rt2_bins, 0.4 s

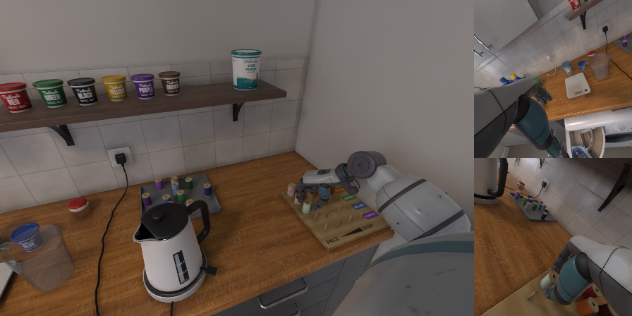R 424 -648 64, 9 2 -100, 97 21 9, 19, tips 21 31 153, 22 85 155, 9 56 79. L 447 455 326, 0 0 -100, -100 0 0, 119, tips 21 14 152, 30 -130 154, 6 -130 154. Base. Head -39 32. Camera 119 -57 631, 66 -54 -52, -64 -77 0

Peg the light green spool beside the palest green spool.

0 140 143 160 127 128 131 215 128 128 128 128 128 128 128 128 135 128 128 128 128 128 128 0 128 128 128 128 128 128 128 128 128 128 128 128 128 128
